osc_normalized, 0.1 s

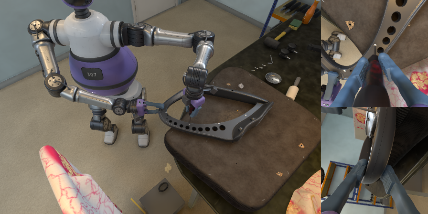R 337 400 132, -5 100 -4, -1 -4 -100, 24. L 421 543 245, 0 0 -100, 80 60 0, 16. Camera 941 490 983, -58 -9 -81, -11 99 -3

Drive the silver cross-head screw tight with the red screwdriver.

[0.000, 0.000, 0.000, 0.000, 0.000, 0.000, 1.00, 0.000, 0.000, -0.013, 0.000, 0.000, 0.000, 1.00]
